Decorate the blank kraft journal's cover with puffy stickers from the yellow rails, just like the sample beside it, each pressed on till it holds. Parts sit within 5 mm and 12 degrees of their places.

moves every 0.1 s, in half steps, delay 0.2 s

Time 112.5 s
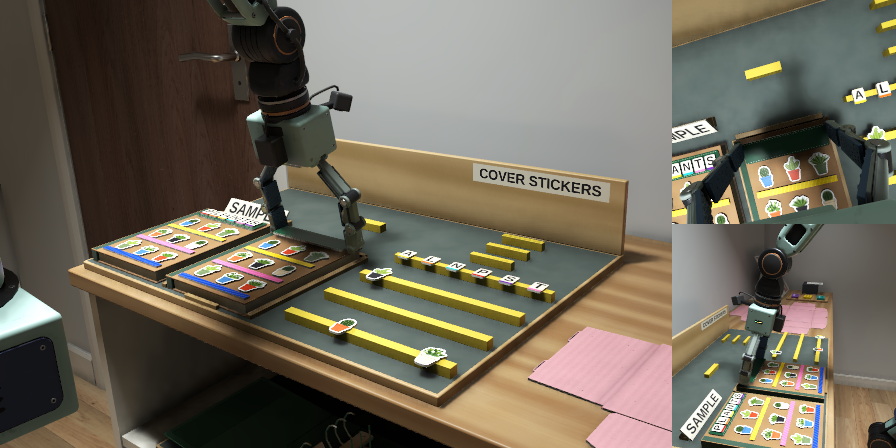C520 R486594493514598516575500433128e437461436

hold
R500498500
R500486500
R500472500
R502470500
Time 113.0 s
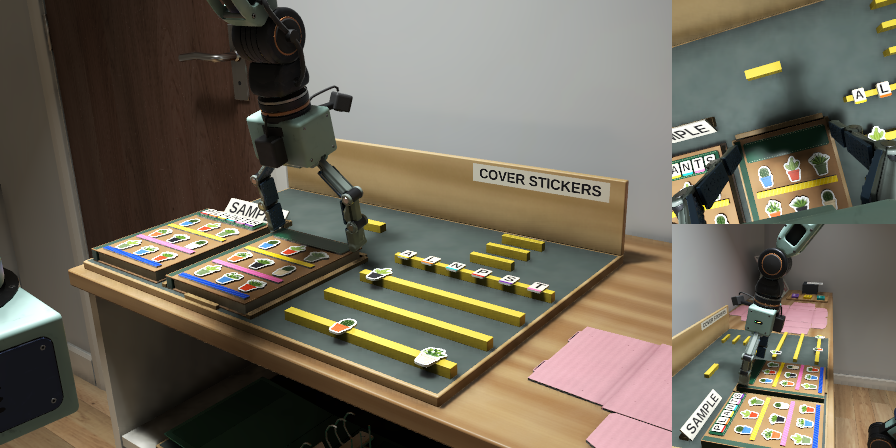C520 R486594493514598516575500433137e437461437

R502476502e488492496
R502486502
hold
hold
R502502500500500500460
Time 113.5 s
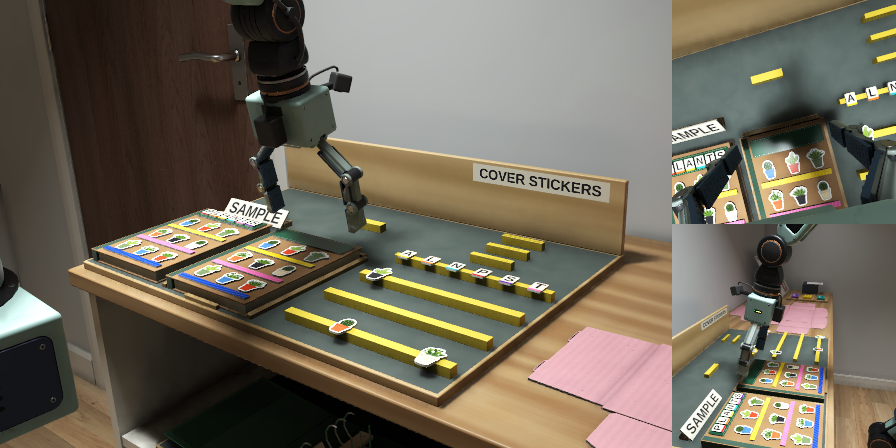C520 R486588494514598516575500434137e435458434

R500500500500500500460
R500500500500500500460
R500500500500500500460
R500500500500500500460
R500500500500500500460
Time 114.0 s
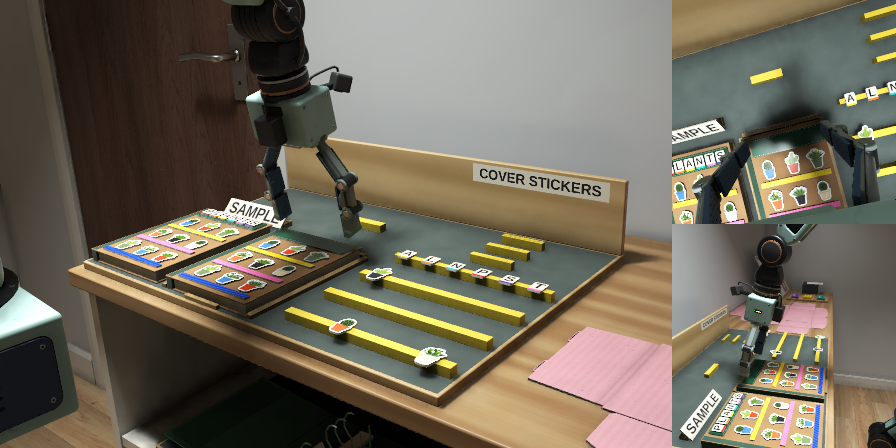C520 R487588493514598516575500434108e435458434

R500500500500500500460
R500500500500500500461
hold
hold
hold
